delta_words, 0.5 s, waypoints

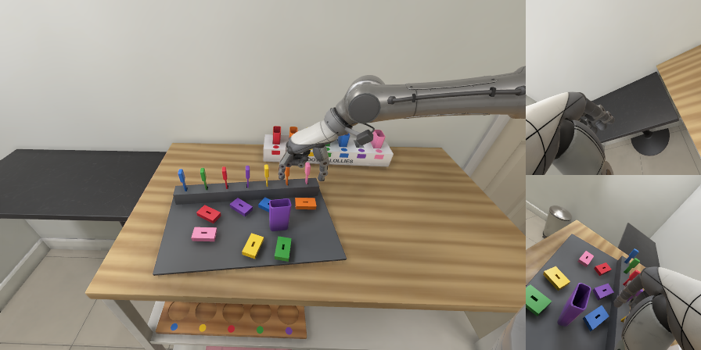R 98 401 485, 1 100 0, -99 1 14, 56, tips 11 2 134, 17 100 136, 7 47 80, -11 43 71. L -494 222 285, 0 100 0, 31 0 -95, 104, tips 9 10 133, 25 -112 135, 7 -113 135, -11 -113 131. Base. Head -18 39. Camera 1349, 0 63 77, 100 0 0

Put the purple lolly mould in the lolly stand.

R left 57 down 16 near 51 ccw 16 tipleft 1 close 1t501500500i500500500m500500499r500500500 L right 0 tipaway 0 B500500500 E501500
